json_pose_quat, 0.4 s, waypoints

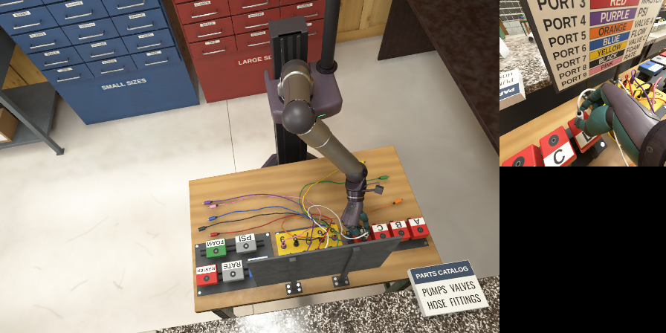R 619 149 135, 48 40 -78, 65 -76 1, 4, tips 15 33 124, 16 59 126, 6 44 64, -10 42 57, -22 42 52. Base. Camera 1012 -174 1408, -51 -4 -86, 12 99 -12
{"arm": {"position": [0.619, 0.149, 0.135], "rotation": [0.110, -0.885, -0.330, -0.311], "gripper": 0.004, "thumb": [0.015, 0.033, 0.124], "index": [0.016, 0.059, 0.126], "middle": [0.006, 0.044, 0.064], "ring": [-0.010, 0.042, 0.057], "little": [-0.022, 0.042, 0.052]}, "base": [0.000, 0.000, 0.000]}

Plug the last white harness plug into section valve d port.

{"arm": {"rotation": [0.109, -0.885, -0.327, -0.312], "gripper": 0.000, "thumb": [0.016, 0.040, 0.122], "index": [0.017, 0.051, 0.124], "middle": [0.006, 0.044, 0.065], "ring": [-0.010, 0.042, 0.058], "little": [-0.021, 0.041, 0.052]}, "base": [-0.001, 0.000, 0.000]}
